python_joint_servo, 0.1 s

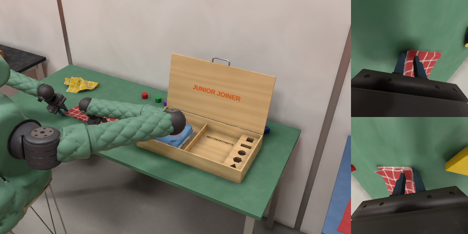R joints 82 32 -100 127 48 -85 6, 630 5 22, 47 2 -88, -88 -5 -47, 22. L joints 99 65 -121 136 47 -67 -5, 616 292 21, 47 2 -88, 88 5 47, 22. Torso joints 601. Base. Camera -533 -1178 1172, 70 43 -56, 52 -85 0
right.servo_j([1.436, 0.556, -1.742, 2.214, 0.835, -1.490, 0.108])
right.gripper.move(0.022)
left.servo_j([1.734, 1.138, -2.105, 2.365, 0.813, -1.165, -0.084])
left.gripper.move(0.022)
torso.move(0.601)
base.move(0.000, 0.000, 0.000)

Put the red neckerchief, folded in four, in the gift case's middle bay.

right.servo_j([1.450, 0.558, -1.739, 2.216, 0.877, -1.483, 0.106])
left.servo_j([1.749, 1.140, -2.104, 2.372, 0.857, -1.177, -0.101])
torso.move(0.602)
